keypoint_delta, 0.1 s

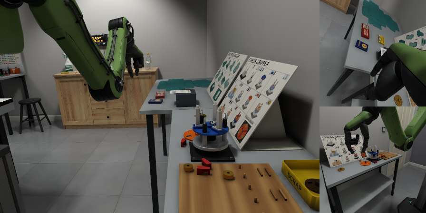R -124 132 1030, 1 100 -1, 41 0 91, 16, tips 15 25 124, 15 69 125, 7 44 74, -10 40 66. Base. Camera 352, -1 27 96, 100 5 0

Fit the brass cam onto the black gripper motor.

R501500500497500495501500504t500500500i500500500m500500500r500500500 B500500502
